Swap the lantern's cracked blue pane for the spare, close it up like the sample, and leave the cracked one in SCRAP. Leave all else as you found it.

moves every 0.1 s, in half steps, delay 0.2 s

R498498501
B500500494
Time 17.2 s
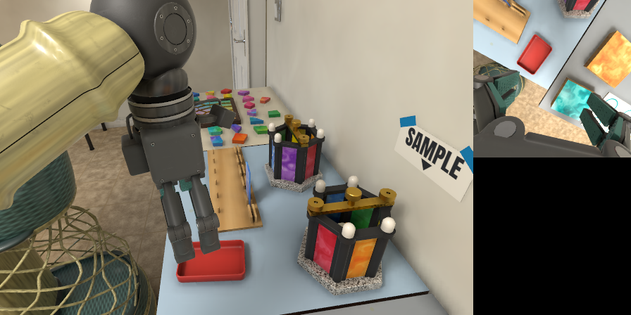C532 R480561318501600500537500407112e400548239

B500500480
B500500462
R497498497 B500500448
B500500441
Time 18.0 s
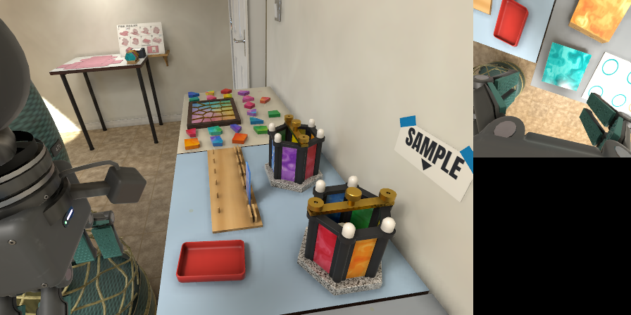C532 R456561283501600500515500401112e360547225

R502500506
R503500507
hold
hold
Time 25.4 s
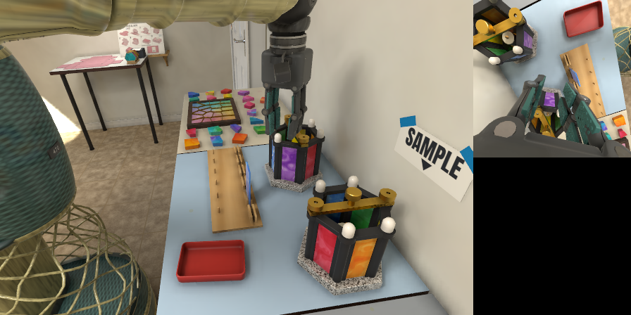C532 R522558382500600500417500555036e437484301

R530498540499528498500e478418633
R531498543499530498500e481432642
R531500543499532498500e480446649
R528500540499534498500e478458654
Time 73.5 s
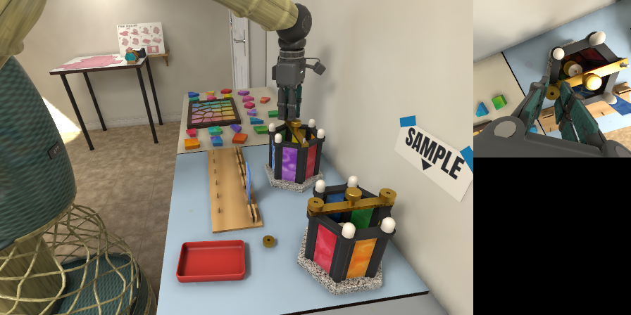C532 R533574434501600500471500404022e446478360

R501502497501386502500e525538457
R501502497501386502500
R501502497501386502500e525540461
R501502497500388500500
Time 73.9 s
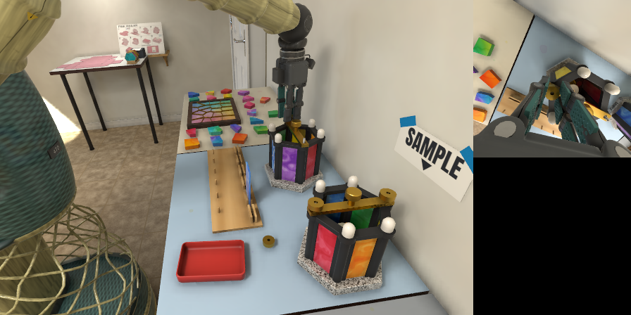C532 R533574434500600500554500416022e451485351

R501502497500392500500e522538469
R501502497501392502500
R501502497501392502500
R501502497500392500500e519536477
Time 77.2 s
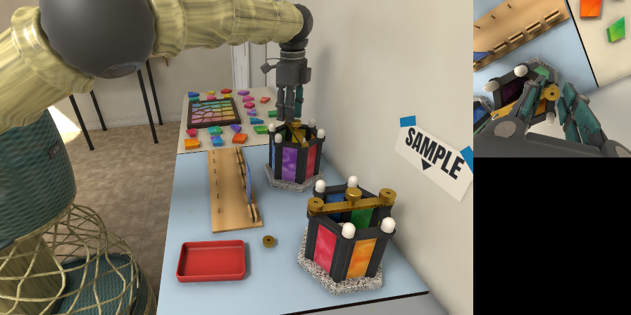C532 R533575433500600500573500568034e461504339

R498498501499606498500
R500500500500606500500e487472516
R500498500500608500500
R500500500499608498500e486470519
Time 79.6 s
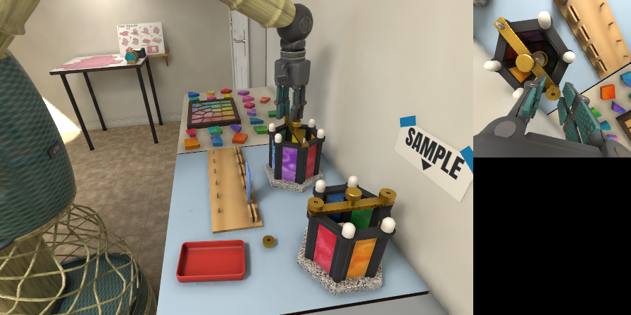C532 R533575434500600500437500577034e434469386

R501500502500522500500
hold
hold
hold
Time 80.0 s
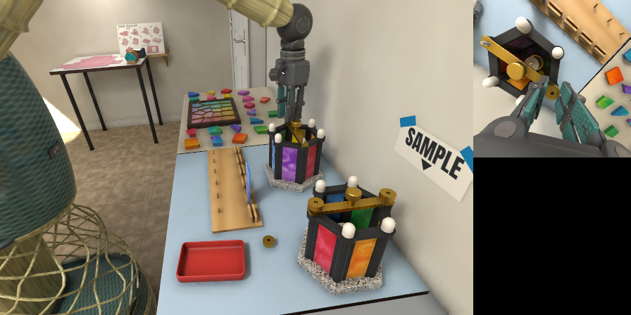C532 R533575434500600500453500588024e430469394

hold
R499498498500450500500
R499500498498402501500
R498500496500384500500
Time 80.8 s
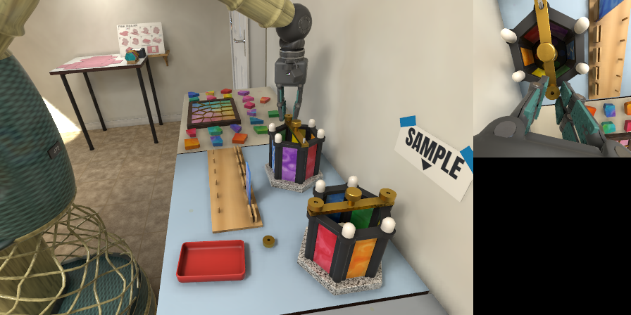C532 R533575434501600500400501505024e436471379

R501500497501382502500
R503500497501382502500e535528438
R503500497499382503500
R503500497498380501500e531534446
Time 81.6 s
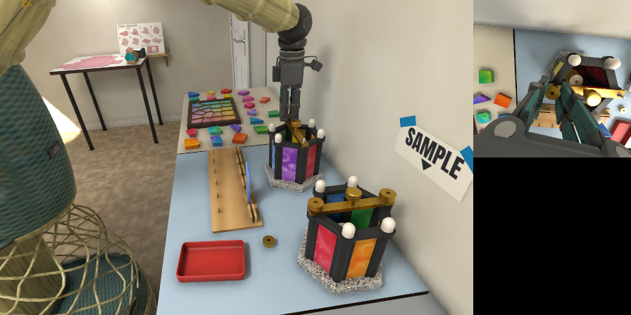C532 R533574434500600500525500403024e449482355

R502500499500388500500e524536464
R502500499500390500500
R502500499501392502500
R502500499501392502500e519538473
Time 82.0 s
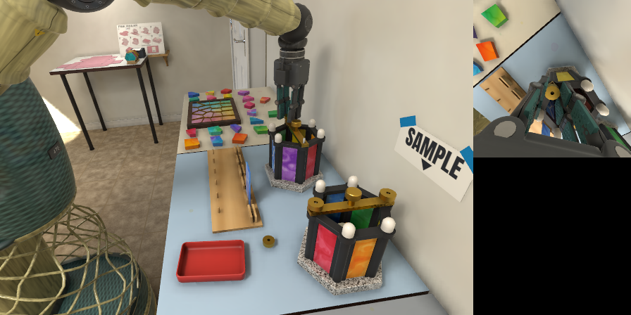C532 R533574434500600500583500445024e454489348

R502500499501392502500
R502500499501392502500e518536475
R500500500501392502500
R500500500501392502500e516534480
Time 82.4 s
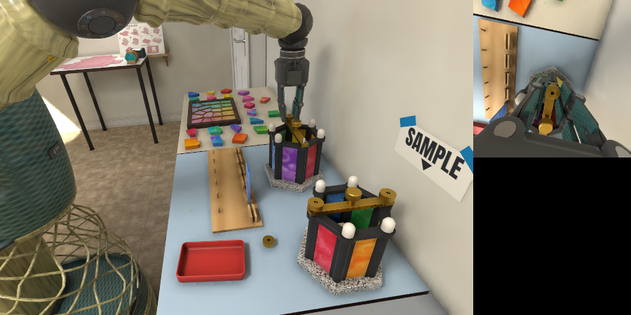C532 R533574434501600499595500533024e457496343

R500500500501394502500
R500500500501394502500e514534486
R500500500501392502500
R500500500501392502500e511528489
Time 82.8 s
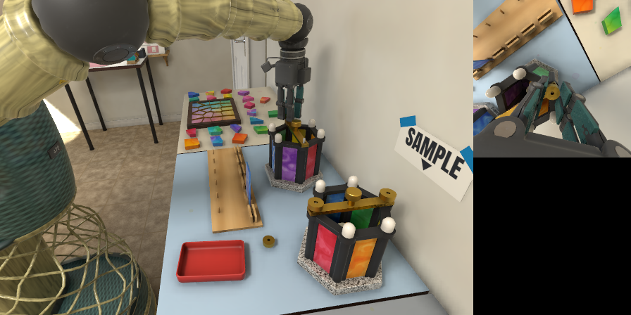C532 R533574434501600500542500591024e460503339

R500500500498394501500e511528491
R500500500500396500500
R499500498500398500500e510526492
R499500498500398500500e509528490
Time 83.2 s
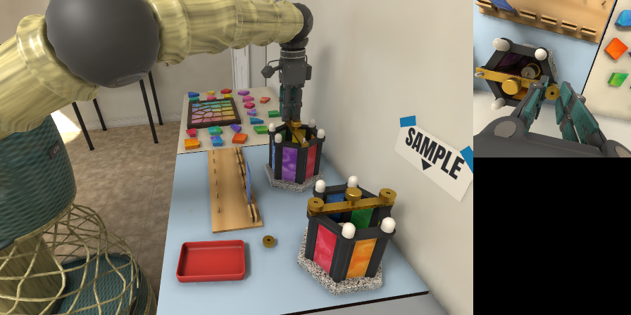C532 R533574434500600500474500597024e463509337

R499500498499410503510e515548489
R499500498498448501500
R500500500500484500500
hold
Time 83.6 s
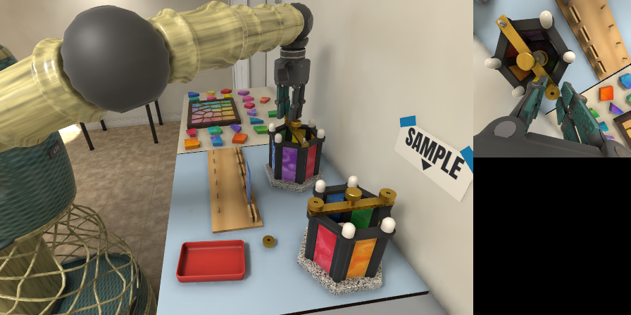C532 R533574433500600500423500564034e465516335

hold
hold
hold
hold
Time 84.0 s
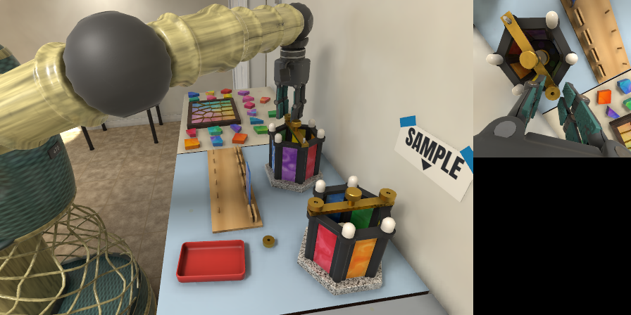C532 R533574433500600500423500564034e465516335

hold
R500500500500542500500e500498500
R500500500500586500500
R500500500500602500500e493480505
R498498501499602498500e493482505
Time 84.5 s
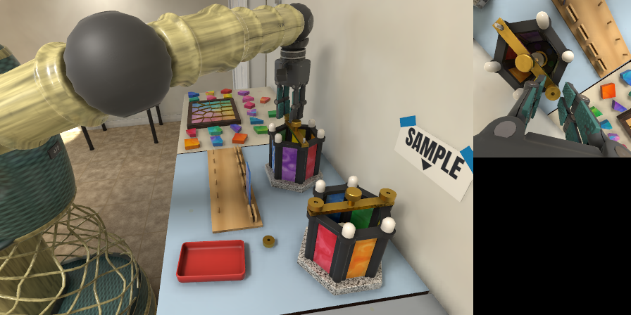C532 R533574433500600500447500585034e465515335

R500498500499602498500
R500498500500602500500e494480507
R498500501500604500500
R501500502499604498500e490476508
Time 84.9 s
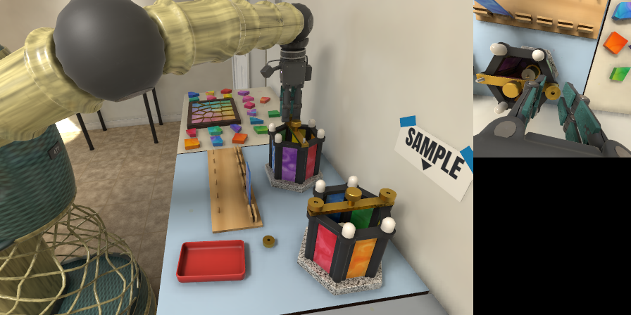C532 R533574434500600500530500595034e463511336

R498498501499606498500
R500498500500608500500e490474508
R500498500500608500500
R500502500500606500500e490474513
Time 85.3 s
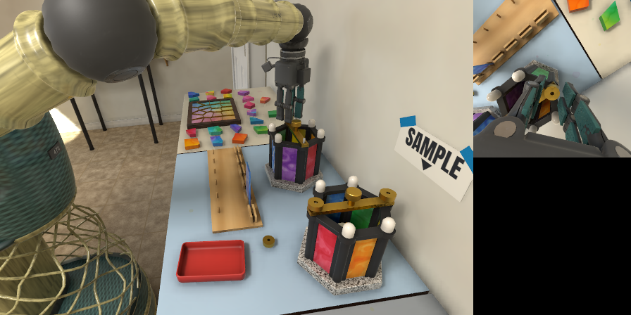C532 R533574434500600500585500553034e461505338

R498500501499606498500
R498498501499608498500e486472514
R500496500500608500500
R500500500500606500500e488472518
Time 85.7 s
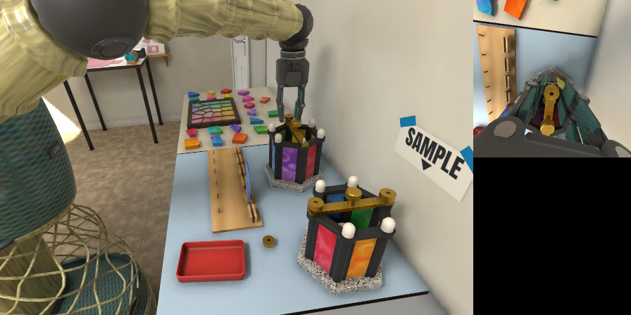C532 R533574434500600500594500466034e458498342

R501500502499606498500
R498500501499608498500e483468522
R498498501500610500500
R500498500500610500500e481468527
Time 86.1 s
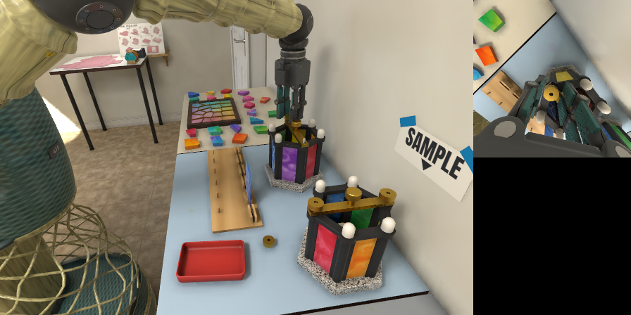C532 R533574434500600500540500408034e455492346

R500498500499612498500
R498500501499612498500e478468531
R500498500499612498500
R500500500500612500500e477468538
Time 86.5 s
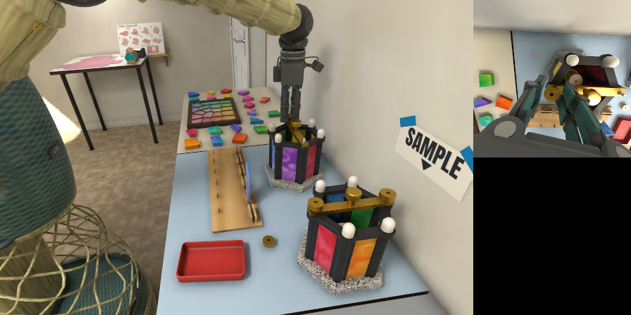C532 R533574434500600500468500405034e451484353

R500498500502614499500
R498498501499616498500e475468543
R500498500499618498500
R501500502500618500500
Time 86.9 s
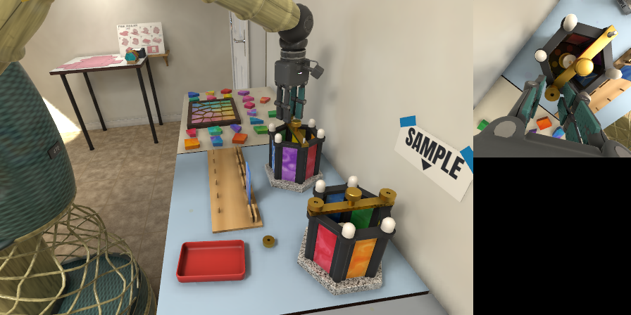C532 R533574434500600500407500463034e445477362

R498500501500618500500e472478553
R500498500499616498500
R500498500499594498500
R500498500500566500500e483490533
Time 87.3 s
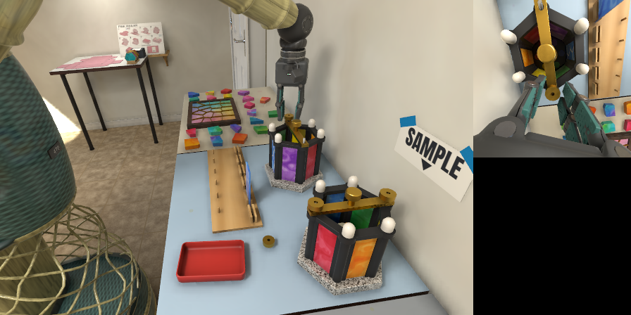C532 R533575434500600500412500548034e439472374

R500500500500550500500
R499502498500546500500e472490562
R498500501500544500481e451490607
R498496505499530498500e460496586
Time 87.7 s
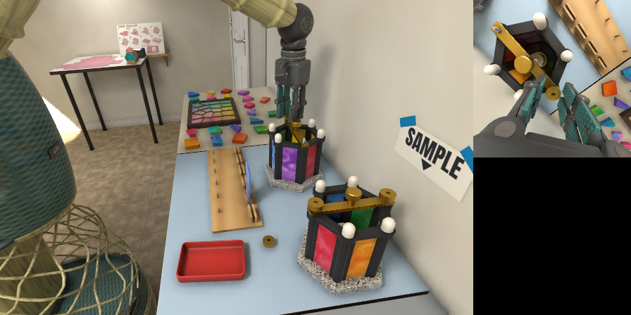C532 R533575433500600501441499581034e435470384

hold
hold
hold
R502500499
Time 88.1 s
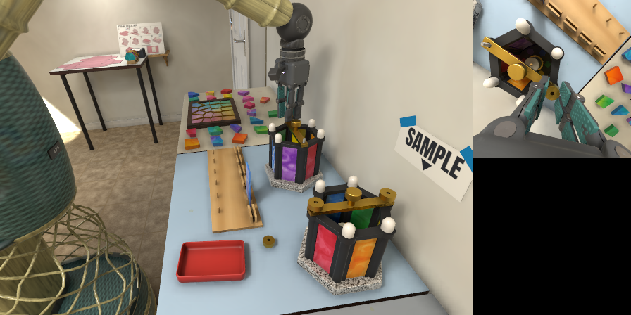C532 R533575434500600501453499588022e430469395

R502500499500498500490
hold
hold
hold
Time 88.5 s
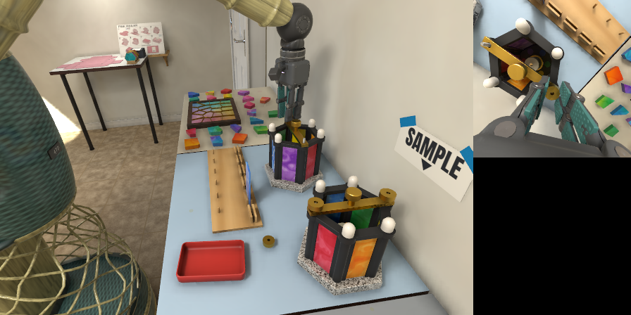C532 R533575434500600500453500588022e430470394

hold
R502500499498450501500
R502500499498400501500
R501500497500382500500e530500431
R501500497502380499500
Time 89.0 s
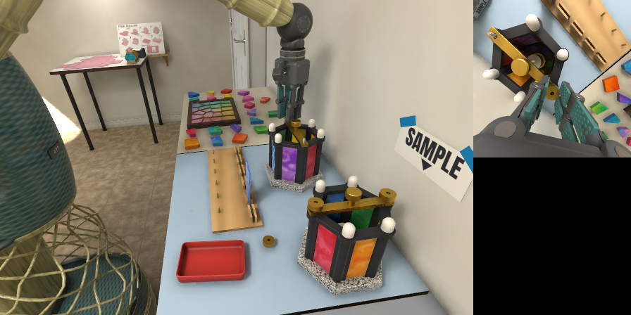C532 R533574434500600499425500566022e432470390

R501500497501380502500
R502500499501380502500e533518430
R502500499501380502500
R502500499501380502500e533526434
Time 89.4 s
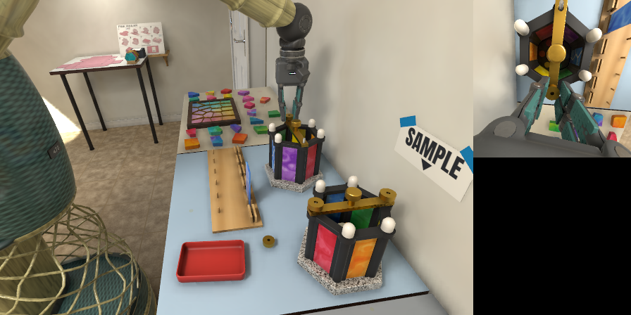C532 R533574434500600499401500483022e438471376

R502500499501380502500
R502500499501380502500e534532440
R502500499501382502500
R502500499501382502500e530536448
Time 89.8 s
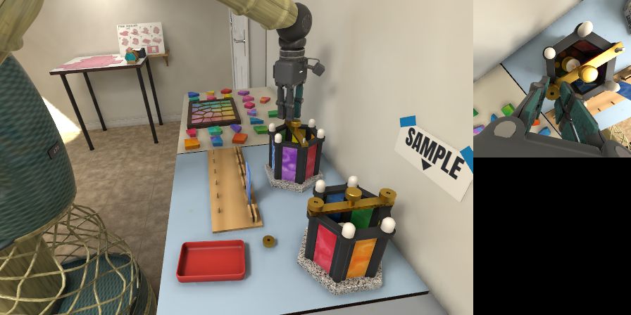C532 R533574434500600500461500408022e445477363

R502500499500382500500
R502500499500384500500e527536456
R502500499501386502500
R502500499501388502500
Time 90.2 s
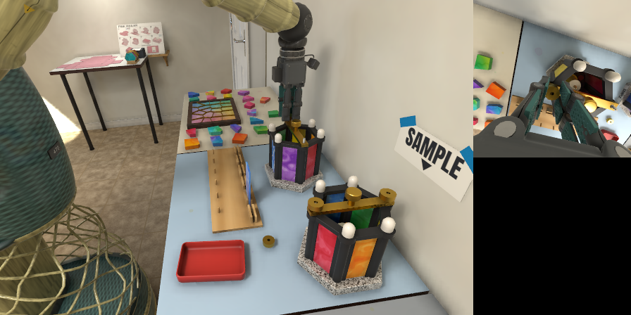C532 R533574434501600500535500406022e450483353

R502500499500390500500e521538467
R502500499500390500500
R502500499501392502500
R502500499501392502500e519536473
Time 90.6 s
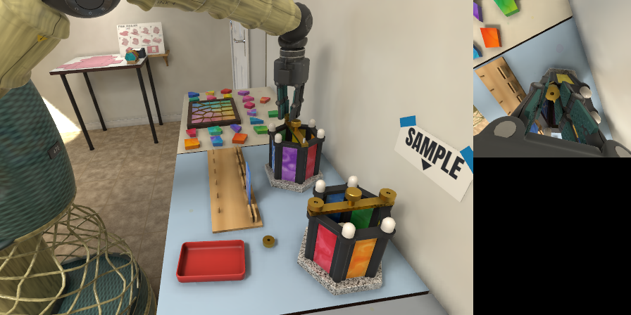C532 R533574434500600500593500463022e455491347

R502500499501392502500
R502500499501392502500e517536478
R502500499501394502500
R502498499501394502500e515534483
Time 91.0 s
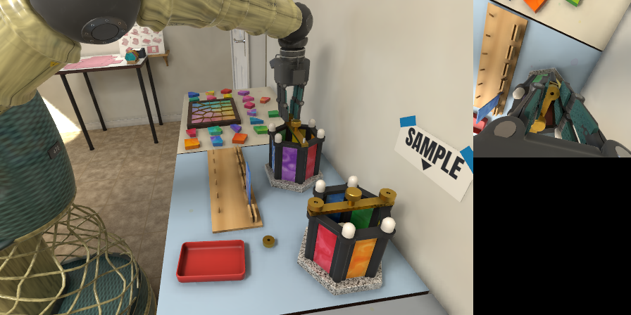C532 R533574434500600500586500551022e458498342

R502498499500392500500
R502498499500392500500e512530486
R502498499500394500500
R500500500500394500500e511528489
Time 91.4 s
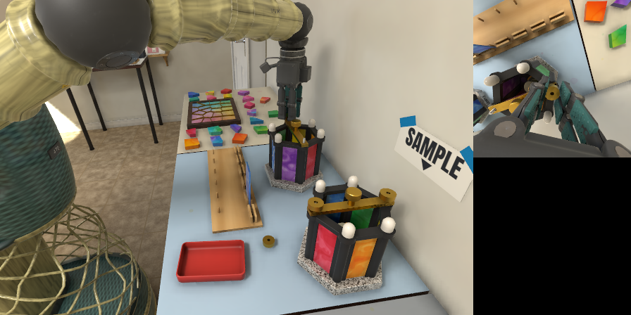C532 R533574434500600500532500595022e461504339

R500498500500396500500
R500498500500398500500e510524492
R500498500500398500500e511530491
R500500500501410502500e517550489
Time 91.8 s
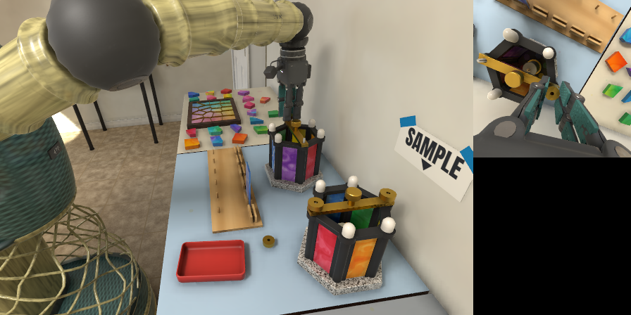C532 R533573434501600500448500585022e463510336

R500500500501448502500
R500500500e506516498
R500494500e502504499
R500492500
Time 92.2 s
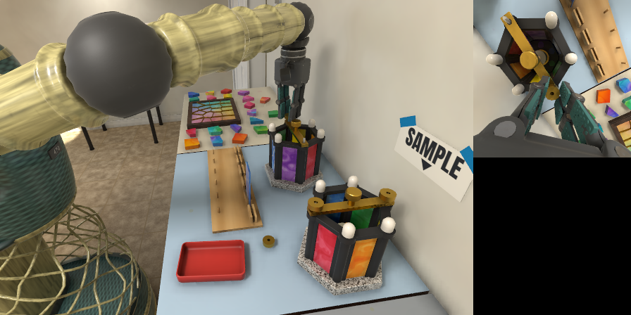C532 R533573434500600500423500564022e465517335

hold
hold
hold
hold
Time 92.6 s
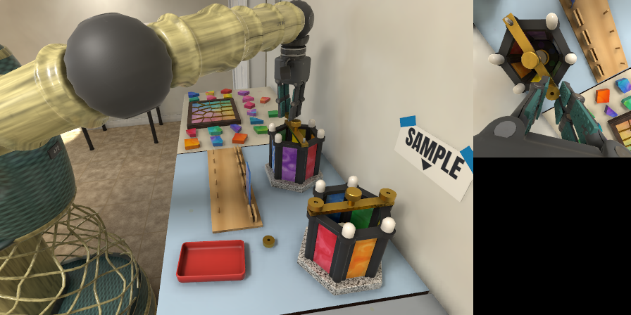C532 R533573433500600500423500564022e465516335

R500490500
R496478500
R480468500499508498500
R461468501499520498500
R447484498498536501500e488480477
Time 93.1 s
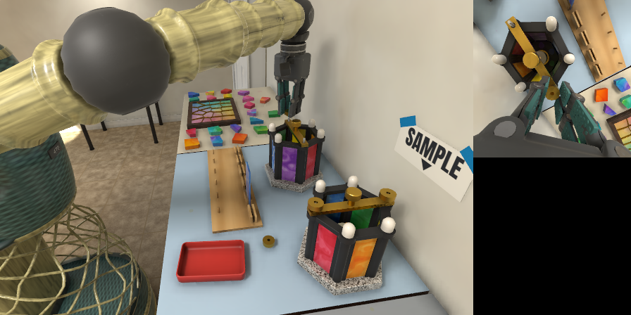C532 R532569433500600500425500566022e464514334

R436506498499550503500e486478471
R426524500501566502500e471440477
R418528500500578500500e457412485
R403534497500580500500e459424485
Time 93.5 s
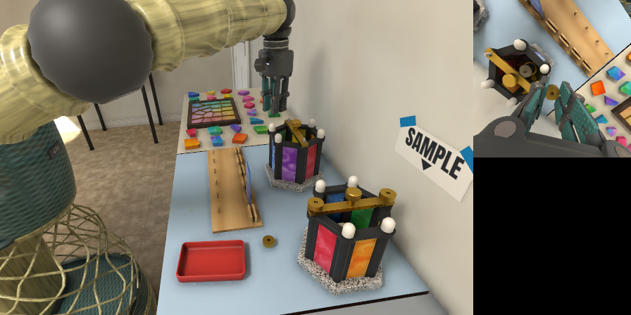C532 R516570433500600500460500592022e460505329

R394544496500578500500e467448479
R394548495501578502500e473460481
R391548498501576502500e475462491
R390546501500576500500e474458500
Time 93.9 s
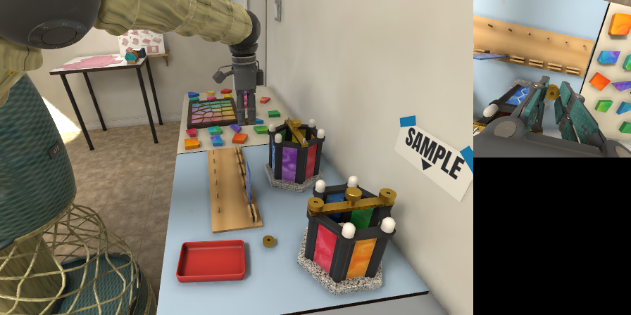C532 R496579433501600500511500599022e452492325

R393546499500578500500e473456509
R406544498501584502500e474454520
R419542499501588502500e473454529
R430548499500570500500e480464534
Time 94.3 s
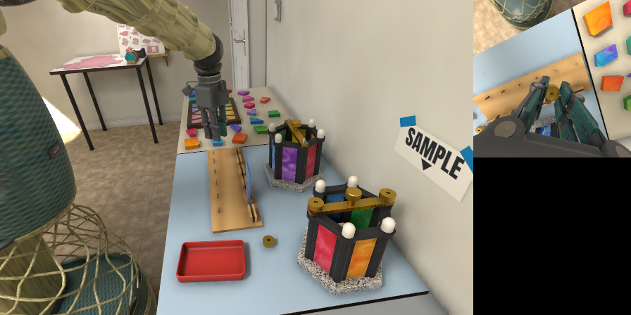C532 R474589432501600500565499576022e446482327

R435556499498546501500e490480534
R450564499501532502500
R468568500500526500500
R483556501500516500500
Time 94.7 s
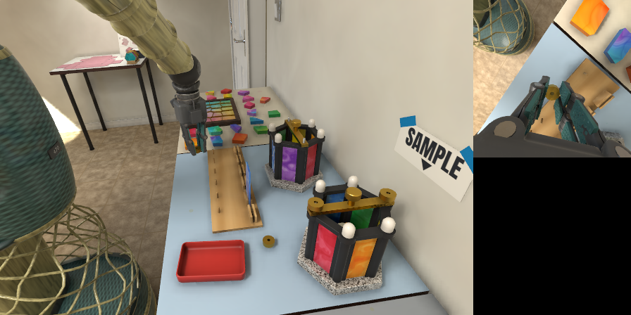C532 R460601432500600500590500544022e443477334

R494540500500508500500
R499528498
R500520500e510512504
R499510503
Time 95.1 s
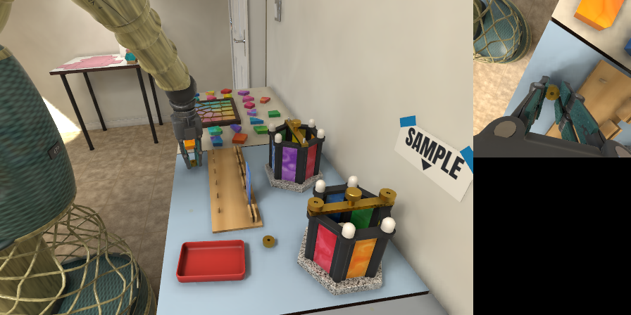C532 R458611432500600500593500536022e445478340

hold
hold
hold
R500502500500500500514
hold
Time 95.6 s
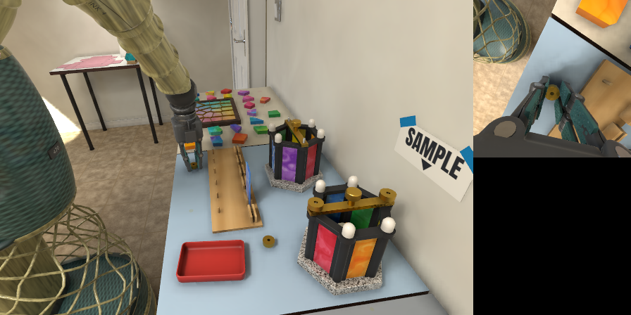C532 R458612432500600500593500536022e446479340

hold
hold
hold
hold
R499478503
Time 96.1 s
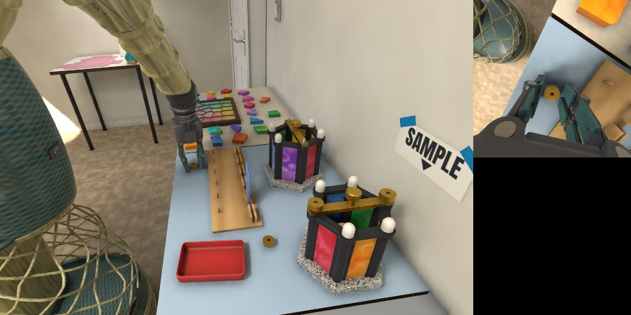C532 R458612432500600500593500536036e446479340

R501454502
R504436498
R512428497500502500500e478480464
R526424496e481486460
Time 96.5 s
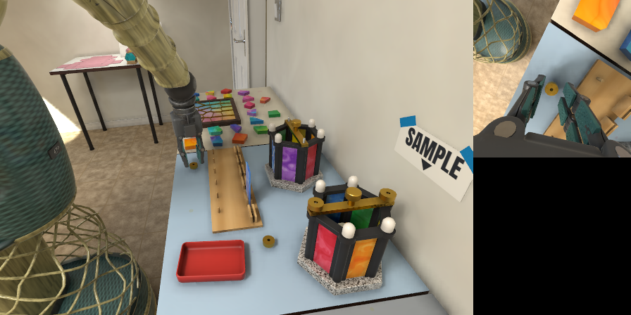C532 R458604432501600500593500536036e443475337

R543424493500504500500e483488464
R564426488500508500500e489494468
R585430486500510500500e495502472
R604440480498510501500e502510480
